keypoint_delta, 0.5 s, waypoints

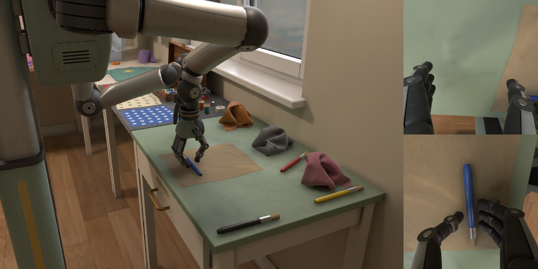R -41 542 1075, 0 100 1, -92 0 -39, 25, tips 0 -22 145, 23 21 146, 0 20 146, -23 20 146. L -58 509 1284, 0 100 0, 41 0 -91, 126, tips 0 76 145, 23 -74 147, 0 -74 147, -23 -74 147. Base. Camera 1327, 0 39 92, 100 1 0

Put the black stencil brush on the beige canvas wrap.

R515470466507499494493499506t500498500i500502500m500502500r500502500 L500500500500500500500500500 B500500500
